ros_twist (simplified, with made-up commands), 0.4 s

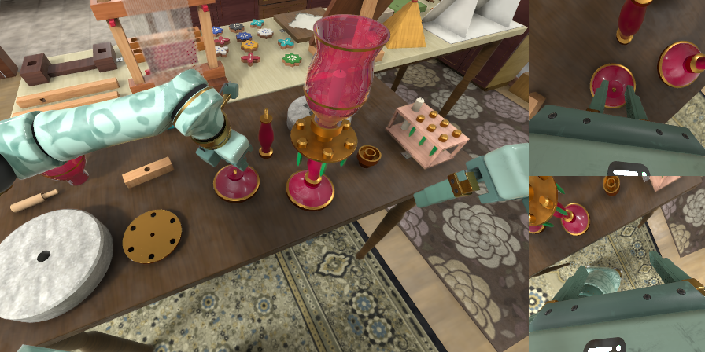R 393 -239 216, 32 9 -94, 26 -97 0, 110. L 522 113 81, 30 -17 -94, -49 -87 0, 30. Base. Camera 175 8 506, 59 7 -80, 12 -99 0

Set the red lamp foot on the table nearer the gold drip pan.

right_twist: {linear: {x: 0.000, y: 0.000, z: 0.000}, angular: {x: 0.00, y: 0.00, z: 0.00}}
right_gripper: {position: 0.110}
left_twist: {linear: {x: 0.000, y: 0.005, z: 0.000}, angular: {x: 0.01, y: 0.02, z: 0.01}}
left_gripper: {position: 0.030}
cmd_vel: {linear: {x: 0.000, y: 0.000}, angular: {z: 0.000}}
